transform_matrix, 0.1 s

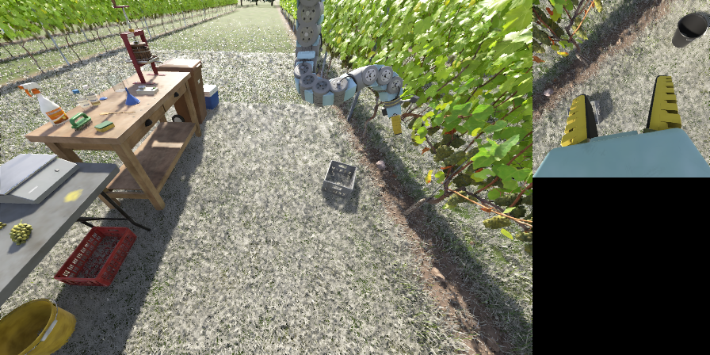R 418 -440 1102, 32 -46 -83, -82 -57 0, 92. Base. Camera -562 -836 1557, 35 62 -70, 88 -48 2
matrix: 0.474 -0.821 0.317 0.418 -0.679 -0.571 -0.461 -0.440 0.560 0.003 -0.829 1.102; gripper: 0.092
base: 0.000 0.000 0.000

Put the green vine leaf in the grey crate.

matrix: 0.474 -0.821 0.318 0.418 -0.679 -0.571 -0.462 -0.440 0.560 0.003 -0.828 1.086
